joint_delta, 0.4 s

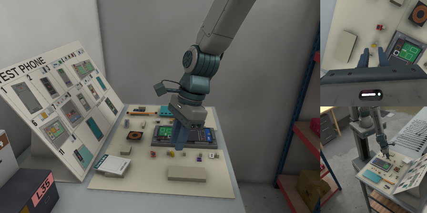R joints 15 43 2 113 35 20 -94, 553 -71 42, 18 18 -97, 73 -68 1, 23. Torso joints 559. Camera 391 393 390, 37 -82 -44, -91 -41 -1

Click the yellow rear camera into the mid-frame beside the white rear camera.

R297529313439397603686500
